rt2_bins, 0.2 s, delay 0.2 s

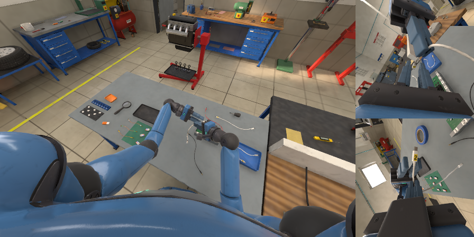R 491 -35 296, 63 60 -49, -47 -22 -86, 3. L 538 -60 275, -29 -94 -15, -38 26 -89, 22. Base. Camera 102 12 873, 58 10 -81, 16 -99 0

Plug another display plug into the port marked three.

0 128 128 128 128 128 128 254 127 124 127 128 128 128 195 128 128 128
